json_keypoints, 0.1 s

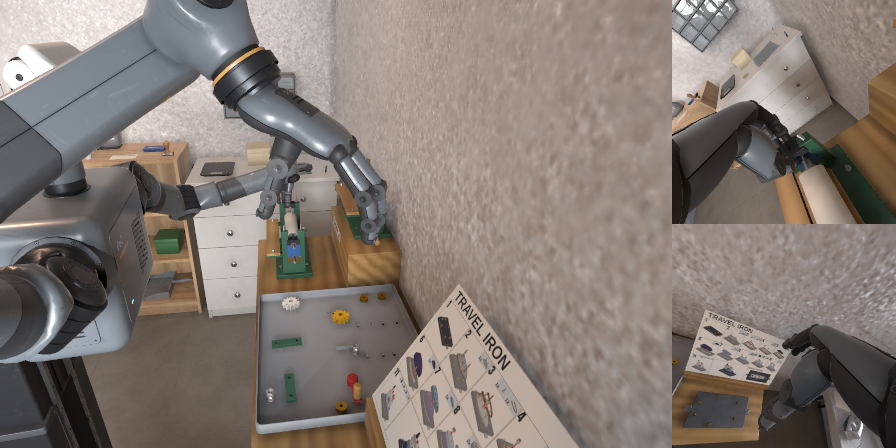R 412 -331 589, 0 0 -100, 91 -42 0, 96, tips 17 -13 122, 29 106 123, 6 107 125, -18 107 121. L 484 689 172, -3 -6 -100, -6 -100 6, 21, tips 17 -28 123, 25 -66 125, 6 -66 124, -14 -61 121. Base. Camera 339 -730 775, 20 88 -44, 97 -22 1
{"right": {"points": [412.6, -331.4, 709.1, 359.7, -306.4, 589.3, 464.8, -355.5, 588.8], "thumb": [16.8, -12.7, 121.9], "index": [29.1, 106.0, 123.5], "middle": [5.6, 107.0, 124.6], "ring": [-18.0, 106.8, 121.1]}, "left": {"points": [487.7, 696.1, 291.7, 483.0, 668.0, 173.3, 485.6, 709.3, 170.7], "thumb": [17.4, -27.9, 123.0], "index": [25.2, -65.6, 124.7], "middle": [5.6, -66.0, 124.4], "ring": [-13.8, -61.1, 121.1]}, "base": [0.0, 0.0, 0.000]}

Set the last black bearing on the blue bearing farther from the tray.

{"right": {"points": [412.9, -331.4, 709.0, 360.0, -306.4, 589.3, 465.1, -355.5, 588.8]}, "left": {"points": [487.0, 697.4, 278.6, 482.8, 676.7, 159.7, 484.5, 703.1, 158.0], "thumb": [18.7, -37.6, 120.8], "index": [25.2, -59.2, 123.2], "middle": [5.6, -61.8, 123.2], "ring": [-13.8, -59.1, 120.1]}}
